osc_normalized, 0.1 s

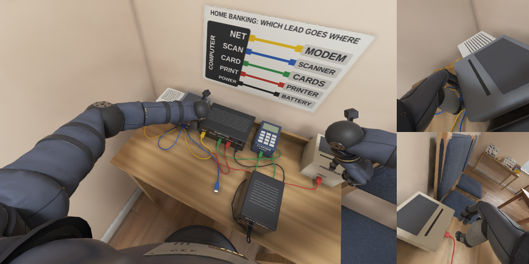R 410 -419 153, 15 -6 -99, -37 -93 0, 24, tips 15 27 124, 24 67 126, 6 66 125, -10 40 66, -21 39 60. L 614 156 41, 15 -4 -99, -28 -96 0, 17, tips 12 -30 124, 23 -60 125, 4 -63 126, -10 -43 56, -22 -42 51. Base. Head 9 54. Camera 121 11 686, 58 9 -81, 15 -99 0

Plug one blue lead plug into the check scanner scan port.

[0.003, 0.001, 0.001, 0.000, 0.000, 0.000, 0.50, 0.000, 0.000, 0.000, 0.000, 0.000, 0.000, 0.000, 0.000, 0.000, 0.000, 0.000, 0.000, 0.000, 0.000, 0.000, -0.004, 0.005, 0.005, 0.004, 0.002, 0.008, 0.46, 0.008, -0.009, 0.000, 0.001, -0.011, 0.005, 0.000, 0.000, 0.000, 0.000, 0.006, 0.013, 0.006, 0.013, 0.013, 0.000, 0.000, 0.000, 0.000, 0.000]
